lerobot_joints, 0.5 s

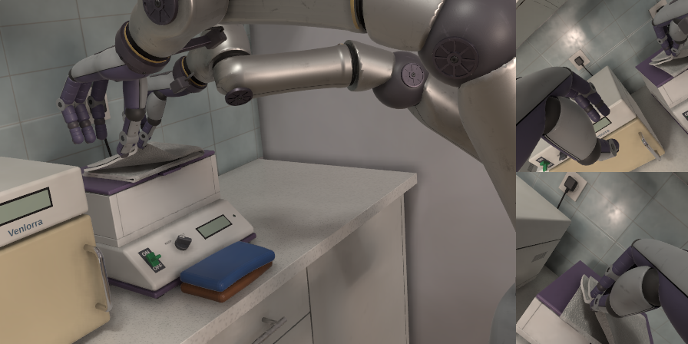R joints -36 54 47 -65 49 60, 735 32 1157, 41 -3 -91, 91 -5 41, 0, tips 16 44 138, 23 58 139, 6 57 139, -12 52 134. L joints -12 14 73 -15 40 -5, 605 273 1217, 33 -8 -94, -92 21 -34, 36, tips 17 -25 137, 25 -77 138, 5 -78 138, -14 -78 134. Camera 104 892 1368, 40 -87 -27, -91 -39 -10
{"right_j1.pos": -35.6, "right_j2.pos": 54.3, "right_j3.pos": 46.9, "right_j4.pos": -65.3, "right_j5.pos": 48.9, "right_j6.pos": 59.6, "right_grip.pos": 0, "right_thumb_x.pos": 16.1, "right_thumb_y.pos": 44.0, "right_thumb_z.pos": 138.2, "right_index_x.pos": 23.0, "right_index_y.pos": 58.5, "right_index_z.pos": 138.8, "right_middle_x.pos": 5.5, "right_middle_y.pos": 57.4, "right_middle_z.pos": 139.4, "right_ring_x.pos": -11.9, "right_ring_y.pos": 52.4, "right_ring_z.pos": 134.0, "left_j1.pos": -11.9, "left_j2.pos": 14.4, "left_j3.pos": 72.7, "left_j4.pos": -15.5, "left_j5.pos": 40.2, "left_j6.pos": -4.6, "left_grip.pos": 34, "left_thumb_x.pos": 16.7, "left_thumb_y.pos": -24.9, "left_thumb_z.pos": 137.1, "left_index_x.pos": 24.8, "left_index_y.pos": -77.1, "left_index_z.pos": 137.9, "left_middle_x.pos": 5.5, "left_middle_y.pos": -77.8, "left_middle_z.pos": 137.5, "left_ring_x.pos": -14.2, "left_ring_y.pos": -78.2, "left_ring_z.pos": 134.0}

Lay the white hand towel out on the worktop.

{"right_j1.pos": -35.5, "right_j2.pos": 52.4, "right_j3.pos": 47.2, "right_j4.pos": -66.0, "right_j5.pos": 50.7, "right_j6.pos": 60.1, "right_grip.pos": 0, "right_thumb_x.pos": 20.0, "right_thumb_y.pos": 79.2, "right_thumb_z.pos": 122.3, "right_index_x.pos": 20.9, "right_index_y.pos": 38.4, "right_index_z.pos": 129.8, "right_middle_x.pos": 5.5, "right_middle_y.pos": 44.8, "right_middle_z.pos": 132.8, "right_ring_x.pos": -12.5, "right_ring_y.pos": 53.0, "right_ring_z.pos": 134.0, "left_j1.pos": -12.5, "left_j2.pos": 16.4, "left_j3.pos": 71.7, "left_j4.pos": -16.8, "left_j5.pos": 40.0, "left_j6.pos": -3.1, "left_grip.pos": 34, "left_thumb_x.pos": 16.8, "left_thumb_y.pos": -25.0, "left_thumb_z.pos": 137.2, "left_index_x.pos": 24.9, "left_index_y.pos": -77.3, "left_index_z.pos": 137.9, "left_middle_x.pos": 5.5, "left_middle_y.pos": -77.9, "left_middle_z.pos": 137.5, "left_ring_x.pos": -14.5, "left_ring_y.pos": -78.1, "left_ring_z.pos": 134.0}
